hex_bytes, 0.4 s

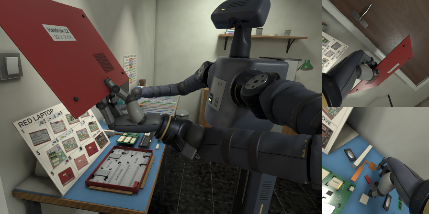R -240 469 1156, 0 100 0, -100 0 9, 31, tips 16 14 111, 16 77 108, 6 43 74, -10 40 66, -21 39 60. L -106 79 393, -50 -86 9, 86 -50 6, 0, tips 15 -41 124, 20 -53 124, 5 -51 125, -12 -49 117, -28 -53 108. Base. Camera 522, 1 29 96, 100 -4 0

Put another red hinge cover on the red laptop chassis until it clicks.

7F27F88418127FC223BAF8058147FF8077D17ED80080080080080080080A801800800800800800800800FFF800800800800800800800800800800800800800800800800800800
